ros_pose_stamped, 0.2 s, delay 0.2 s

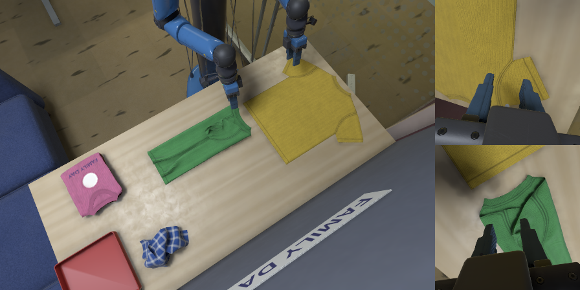R 357 -166 104, 33 1 -95, 91 -28 31, 37. L 318 164 105, 32 2 -95, -94 13 -31, 40. Base. Camera 714 -448 993, -25 15 -96, 51 86 0
right_pose: {position: {x: 0.3567, y: -0.1658, z: 0.1045}, orientation: {x: 0.790, y: 0.590, z: 0.134, w: 0.096}}
right_gripper: {position: 0.0367}
left_pose: {position: {x: 0.3183, y: 0.1640, z: 0.1054}, orientation: {x: -0.653, y: 0.740, z: -0.097, w: 0.128}}
left_gripper: {position: 0.0396}
base: {forward: 0.0000, left: 0.0000, turn_left: 0.000}

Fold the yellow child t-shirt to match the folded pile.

right_pose: {position: {x: 0.3624, y: -0.1356, z: 0.0844}, orientation: {x: 0.765, y: 0.634, z: 0.091, w: 0.065}}
left_pose: {position: {x: 0.3088, y: 0.1845, z: 0.0854}, orientation: {x: -0.740, y: 0.663, z: -0.069, w: 0.086}}
